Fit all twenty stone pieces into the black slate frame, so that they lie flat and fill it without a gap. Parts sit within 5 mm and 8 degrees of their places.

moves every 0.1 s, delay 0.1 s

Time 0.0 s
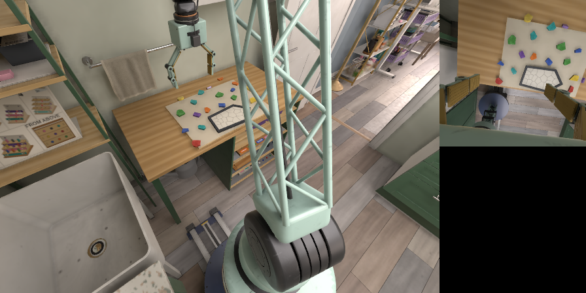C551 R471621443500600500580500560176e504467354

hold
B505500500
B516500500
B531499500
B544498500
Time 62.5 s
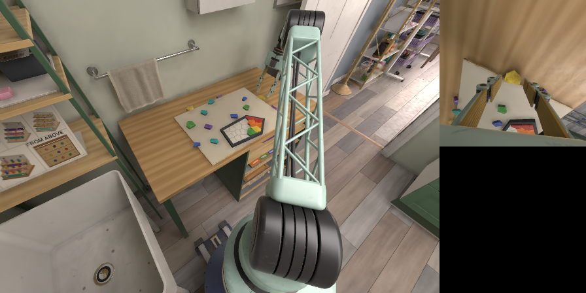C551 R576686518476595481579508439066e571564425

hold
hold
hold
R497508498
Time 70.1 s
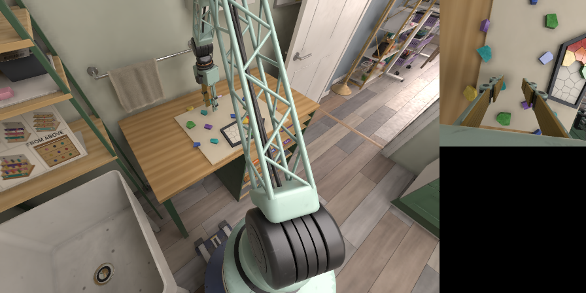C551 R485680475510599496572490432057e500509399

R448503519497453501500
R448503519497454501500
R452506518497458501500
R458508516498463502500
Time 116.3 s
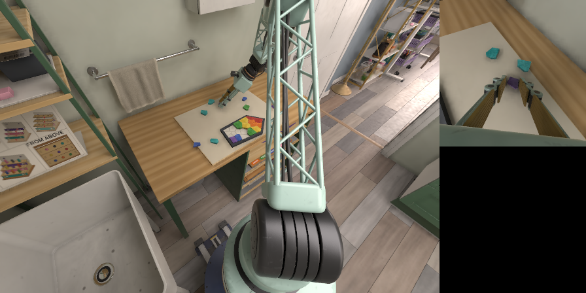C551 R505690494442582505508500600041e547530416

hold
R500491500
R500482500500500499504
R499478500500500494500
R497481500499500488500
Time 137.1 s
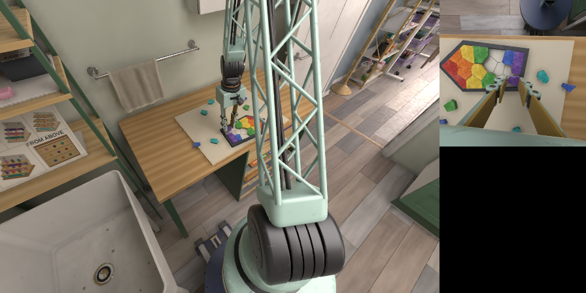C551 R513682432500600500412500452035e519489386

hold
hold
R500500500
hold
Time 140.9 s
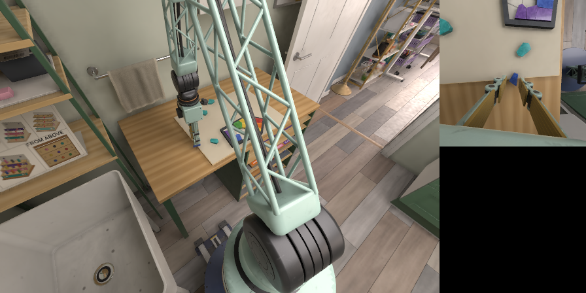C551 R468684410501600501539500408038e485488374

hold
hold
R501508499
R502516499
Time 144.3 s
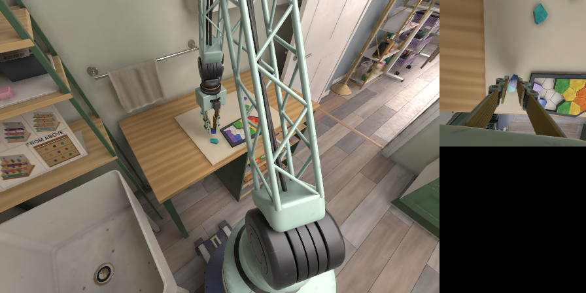C551 R491679424499600500583501556026e504486379

R517501510501462499500
R518501511501462499500
R518501511501461499500
R517501511500461499500
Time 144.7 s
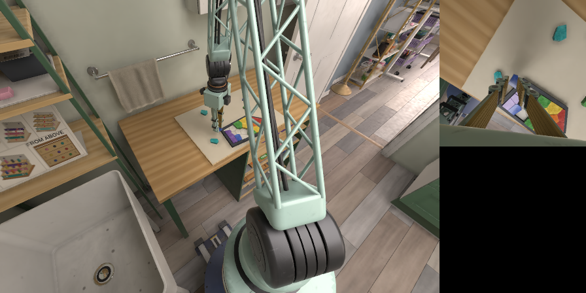C551 R498680427499600500546501589026e510487382

R517501511500462499500
R517502511501462500500
R518503510501462500500
R517503510501463500500
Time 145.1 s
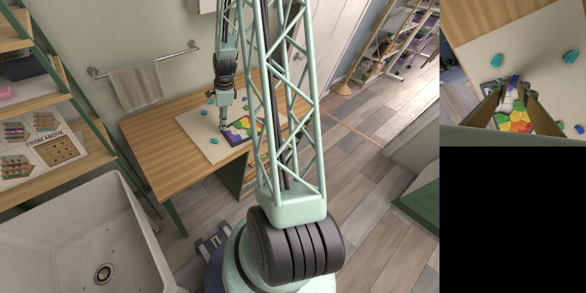C551 R506680432499600500484500599026e515488384

R514504508500469499500
R510504506500478499500
R505505503501488499500
R502506501
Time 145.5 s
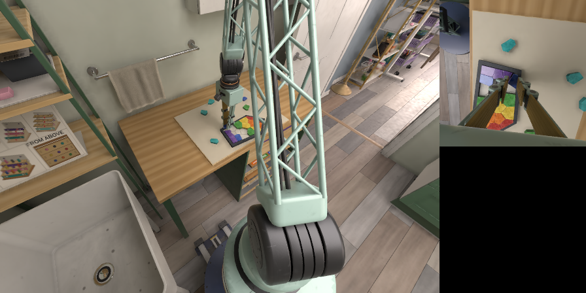C551 R511682436499600499445500584026e519490387

hold
R500502500500500500500
hold
hold
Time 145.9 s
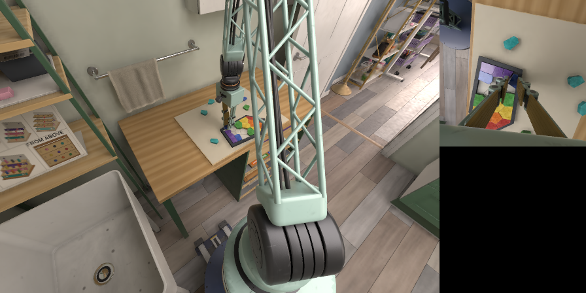C551 R512683436500600500440500580026e519491388

hold
hold
R500501500
R500503499
R500506499
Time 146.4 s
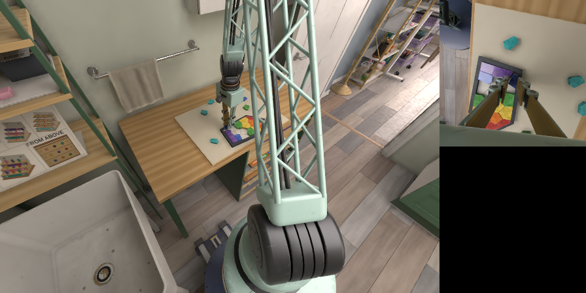C551 R512684436500600500440500580026e519491388

R500507500
R499506500
R499504500
R498502499
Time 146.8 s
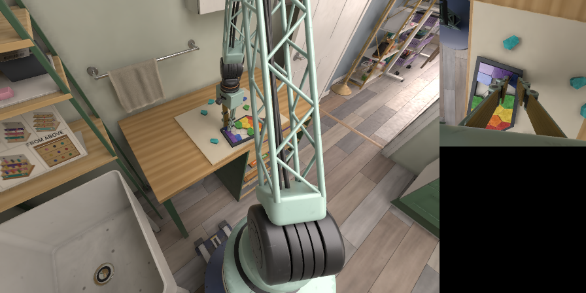C551 R512686436500600500440500580026e519493390

R497501499
hold
hold
hold
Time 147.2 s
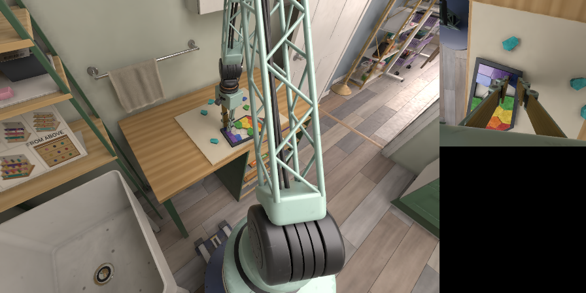C551 R511687436500600500440500580026e518494390

R500501500500500500510
R500501500500500500506
hold
hold
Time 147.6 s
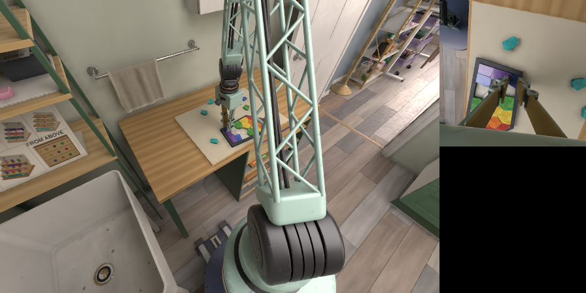C551 R511687436500600500440500580030e518494390

hold
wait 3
R500492500
R501485503500502500517
R507484517500510500500
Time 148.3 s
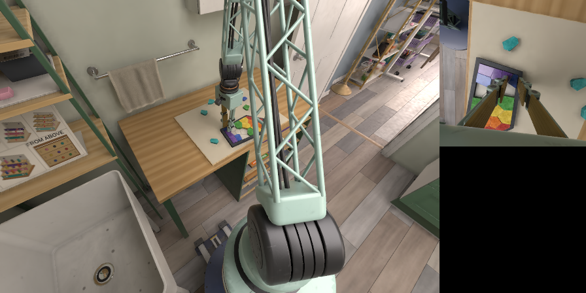C551 R511686436500600500440500580032e518493389

R515490535500519500500
R521495551500527500500
R524496558500532500500
R526497562500534500500
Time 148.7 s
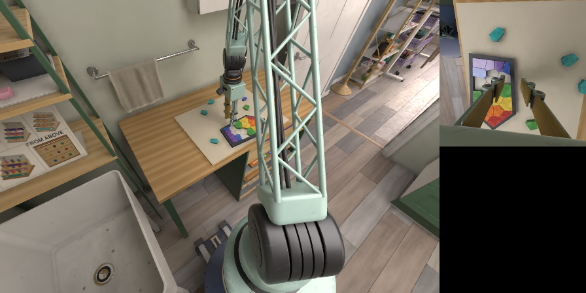C551 R517681448500600500461500592049e523494391

R527499562501534500500
R526500562502534499500
R526501562502534499500
R526502563503534499500
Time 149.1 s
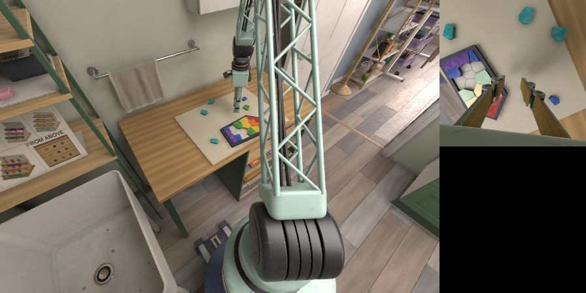C551 R527680474499600498510502599049e530505400

R526503562503533499500
R523506557503531499500
R521508551503528499500
R517509539503521499500
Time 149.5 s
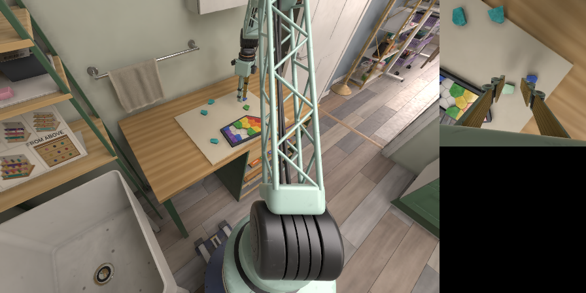C551 R538681499499600497555503584049e537520411

R511509527503514499500
R505506514503507499500
R502503505
hold
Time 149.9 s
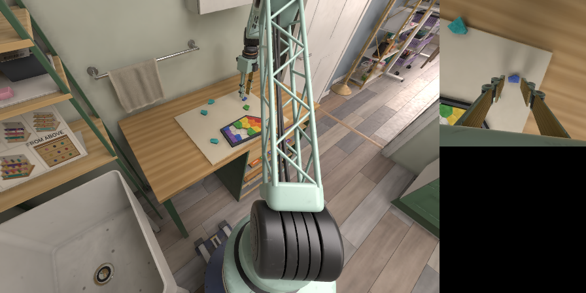C551 R543684511499600498573502569049e540531417

hold
hold
hold
R499508500
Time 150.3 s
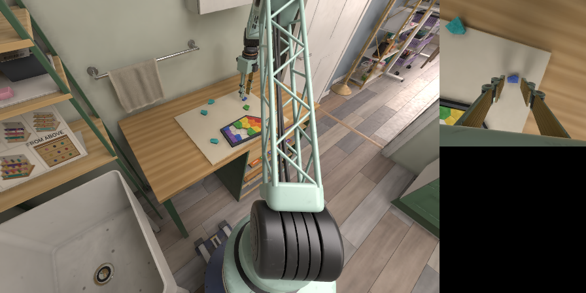C551 R543684511500600500573500569049e540530416

R499516500
R499517500
R500510500
hold
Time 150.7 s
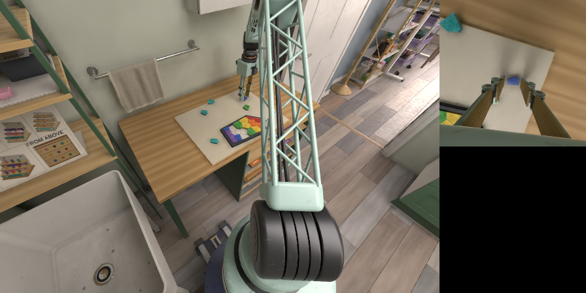C551 R543689511500600499573501569049e540532417

hold
hold
R500500500500501500474
hold
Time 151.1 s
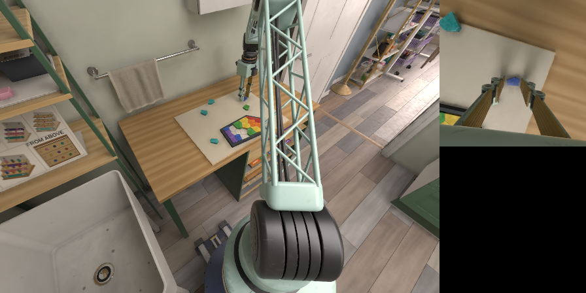C551 R543690511500600500573500569049e540533418

R500501500500500500500
hold
hold
hold
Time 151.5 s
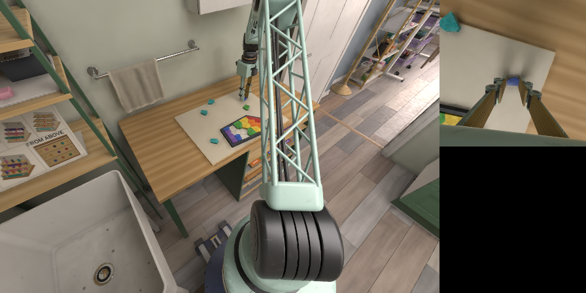C551 R543690511500600500573500569036e540533418

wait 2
R500490500
R499480497500499500500
R495475481500493500500
R490481462500485500500
R486487445500479500500
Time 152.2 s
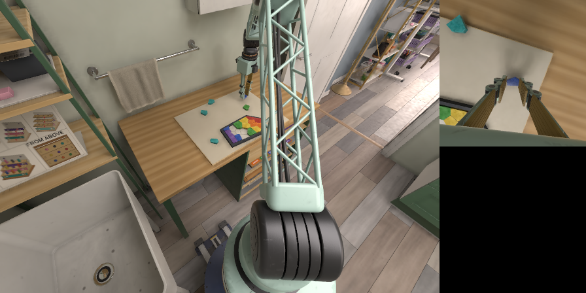C551 R542684508500600500570500571036e539527414

R484490437499476500500
R482494433497474500500
R482497433496474499500
R482499433496474499500
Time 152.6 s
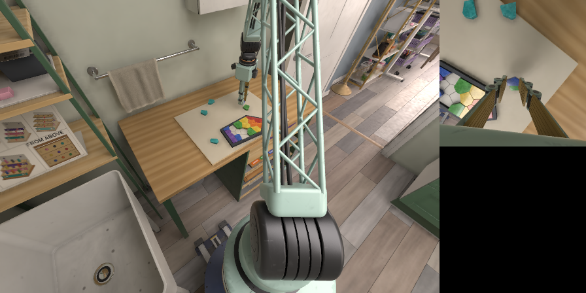C551 R536679483500600503543497590036e535507402

R482500433496474500500
R482501433497474500500
R483503434497474500500
R484504438497476500500
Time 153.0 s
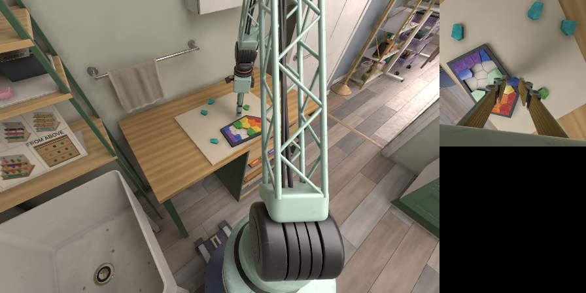C551 R528679456501600503506497600036e530494391

R486505445497479500500
R490505458496484501500
R493505472497489501500
R496506487497494501500
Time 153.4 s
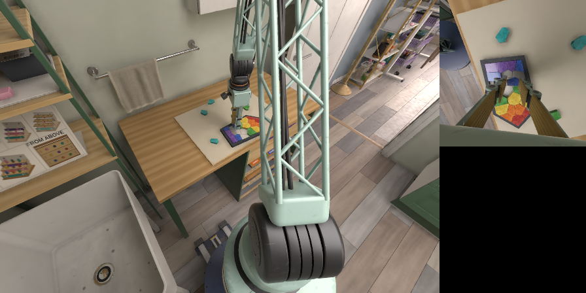C551 R522681433500600502476498597036e526488385

R498507495498498500500
R500505500
hold
hold
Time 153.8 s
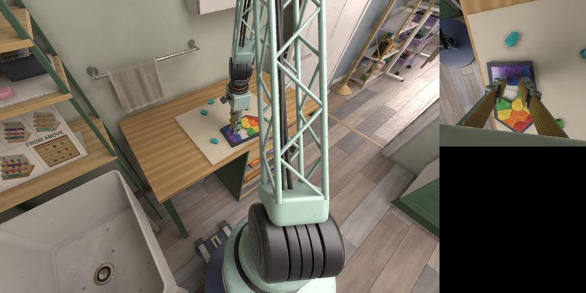C551 R521683429500600500471500596036e525489386

hold
hold
R500505500
R500509500
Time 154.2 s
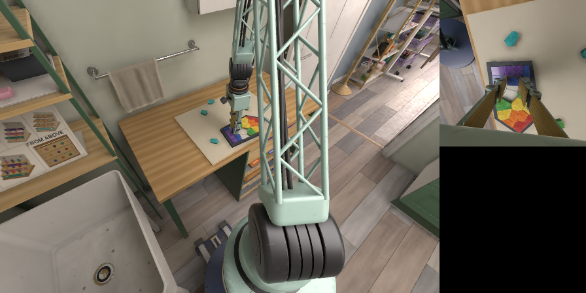C551 R521683429500600500471500596036e525489386

R499509500
R499505499
R499503498
R499502497
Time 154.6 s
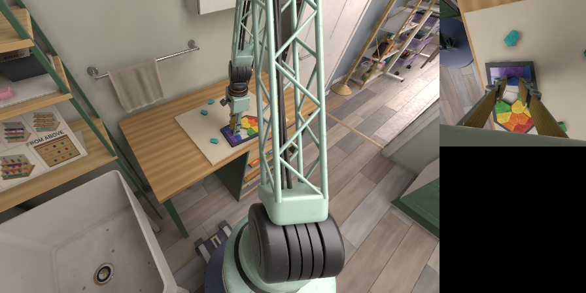C551 R521686429500600500471500596036e525491388

R499501498
hold
hold
R500500500500500500510
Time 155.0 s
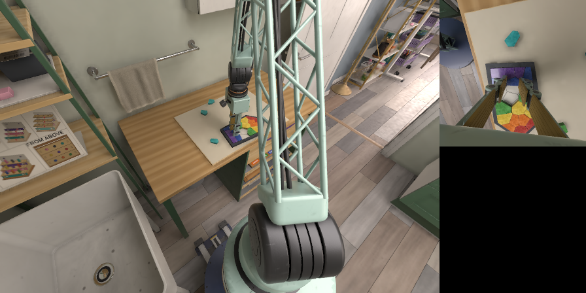C551 R521687428500600500471500596036e524491388

R500500500500500500506
hold
hold
hold
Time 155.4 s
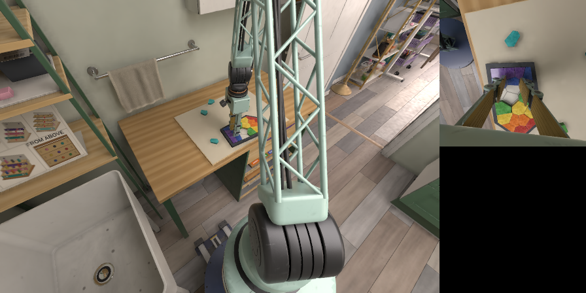C551 R521687428500600500471500596043e524491388

hold
R500492500
R501485503500501500511
R506484517500509500500
R513490534500519500500
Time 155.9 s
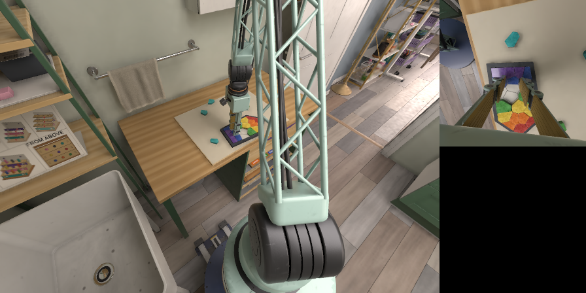C551 R521685428500600500471500596043e525489386

R519494548500527500500
R522495556500531500500
R524497560500533500500
R524500560501533500500
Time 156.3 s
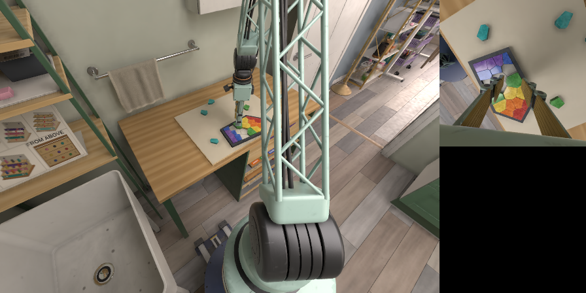C551 R528680446500600499506501600054e530492390

R524501560502533499500
R524502559502533499500
R522506555502531499500
R519508548503527499500
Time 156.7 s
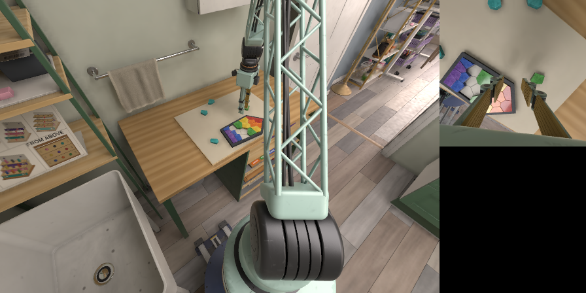C551 R538680471499600498552502585054e537503399

R514509538503520499500
R511509526503514499500
R506506513503507499500
hold
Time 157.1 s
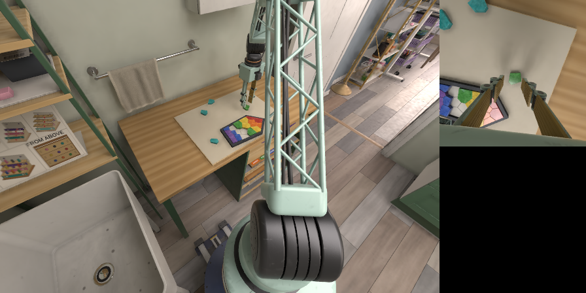C551 R544683487499600498576502565054e541514407

hold
hold
hold
R500500500500500500500
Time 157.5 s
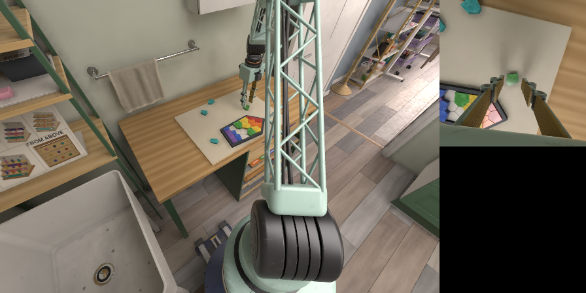C551 R545684488500600500577500564054e541514407

hold
hold
R499509501
R499516501500499500500
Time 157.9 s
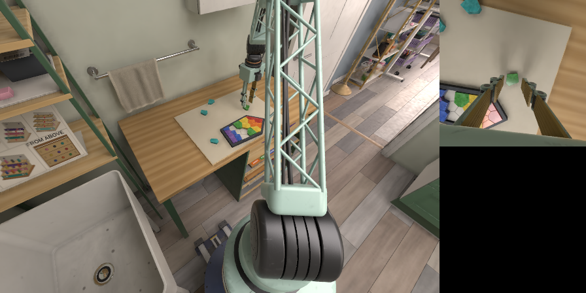C551 R545684488500600500577500564054e541514407

R500517500
R500510499
R500504500
hold
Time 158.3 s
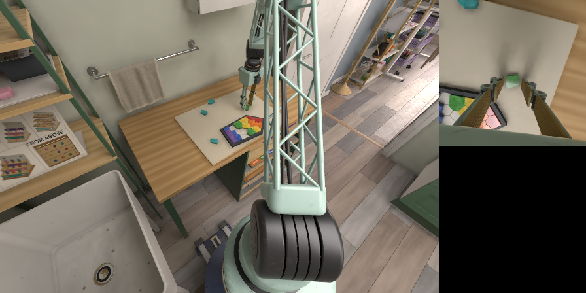C551 R545690488500600500577500564054e541518409

hold
R500499500500500500474
R500500500
hold
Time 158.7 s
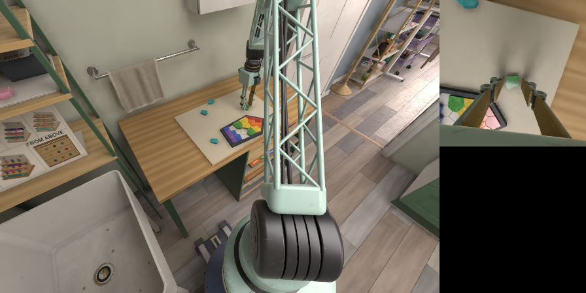C551 R545690488500600500577500564054e541518409

hold
hold
hold
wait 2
R500489500
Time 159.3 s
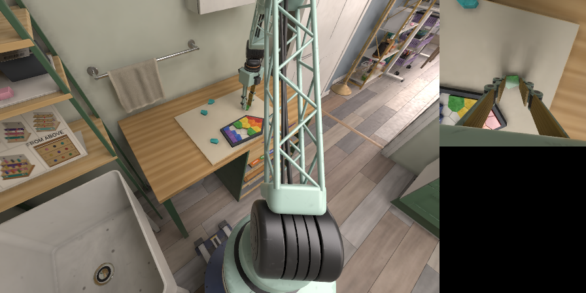C551 R545690488500600500577500564041e541518410

R500479498500502500500
R498476490500513500500
R497483481500525500500
R495489473499534500500
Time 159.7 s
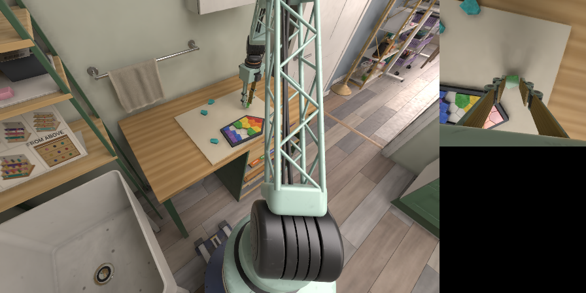C551 R545684488500600500578500562041e541513406

R495491470499539500500
R495496469499541500500
R495497469498542500500
R495498469498542501500
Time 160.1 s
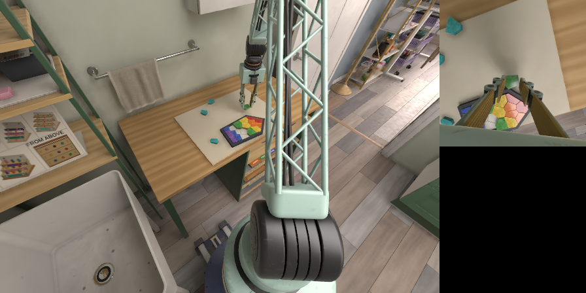C551 R542680475500600502600500508041e539504400

R495499469498541501500
R495499469499541501500
R494500470499542500500
R494500470498542500500
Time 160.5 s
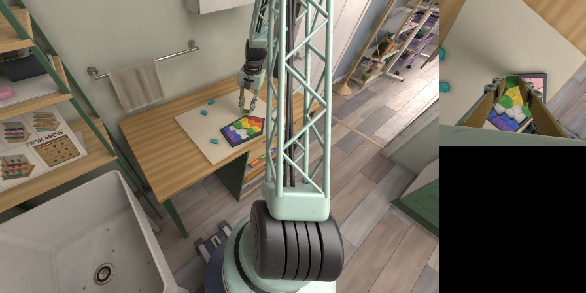C551 R540679462500600501586501449041e538497394

R494501470498541500500
R495501469499541501500
R495501469499541501500
R495501469499541501500
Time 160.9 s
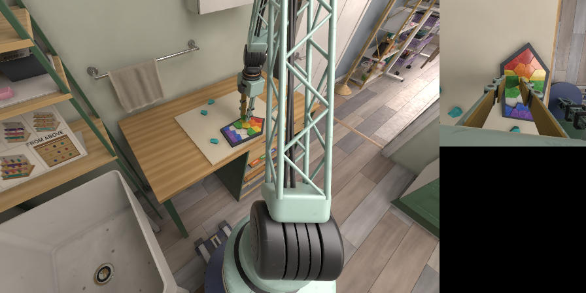C551 R538680449500600501541501409041e537492390

R495503471498540500500
R495504472498537500500
R496504478499530500500
R497504484499521500500
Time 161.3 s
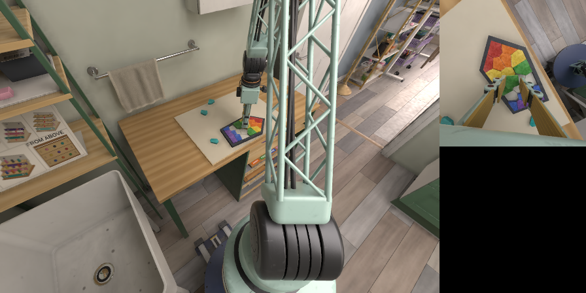C551 R536681437500600501485501401041e535489387

R499505491499512500500
R500506497
R500505500
R500502501
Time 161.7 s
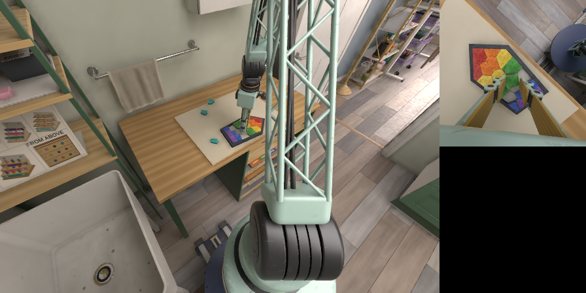C551 R535683432500600500465500406041e535489387

hold
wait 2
R501501500
R501503500
R501505501
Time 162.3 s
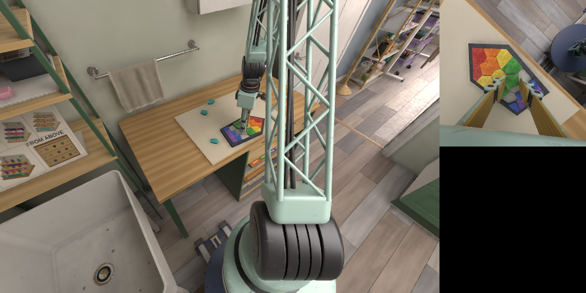C551 R535684432500600500465500406041e535490388

R501506501
R500506500
R500504500
R500503501
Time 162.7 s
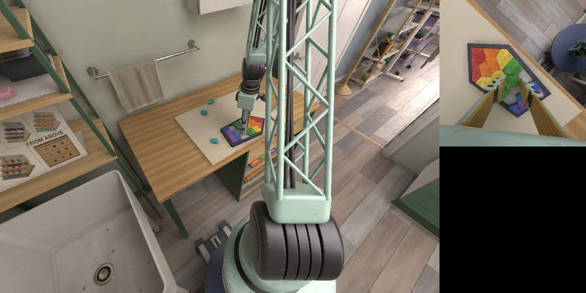C551 R535686433500600500465500406041e535492389

hold
R500501501
hold
hold
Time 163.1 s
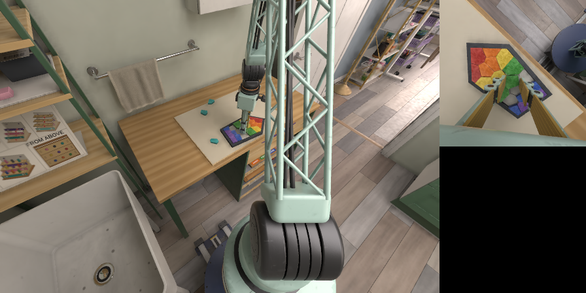C551 R535687433500600500465500406041e535492390

R500500500500500500510
R500500500500500500506
hold
hold
